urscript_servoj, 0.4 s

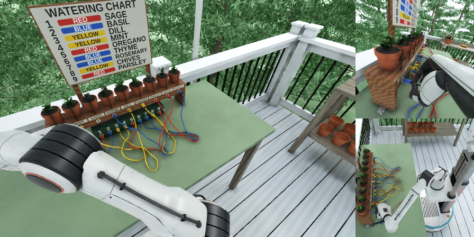R joints -44 45 71 -86 107 119, 676 284 127, 45 -18 -87, 0 -98 21, 0, tips 24 56 155, 26 76 158, 9 62 105, -14 57 94, -30 55 85. Torso joints 471. Base. Head -33 44. Camera 11 114 721, 61 -39 -69, -54 -84 0
servoj([-0.7614, 0.7821, 1.2418, -1.4928, 1.8683, 2.0852])
rq_move(255)
set_thumb([0.024, 0.056, 0.155])
set_index([0.026, 0.076, 0.158])
set_middle([0.009, 0.062, 0.105])
set_ring([-0.014, 0.057, 0.094])
set_little([-0.030, 0.055, 0.085])
set_torso([0.471])
set_base([0.000, 0.000, 0.0000])
set_head([-0.5712, 0.7664])

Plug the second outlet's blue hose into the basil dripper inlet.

servoj([-0.7466, 0.8138, 1.1855, -1.5019, 1.8747, 2.0540])
set_thumb([0.024, 0.061, 0.153])
set_index([0.027, 0.070, 0.154])
set_middle([0.009, 0.062, 0.102])
set_ring([-0.014, 0.057, 0.090])
set_little([-0.029, 0.056, 0.082])
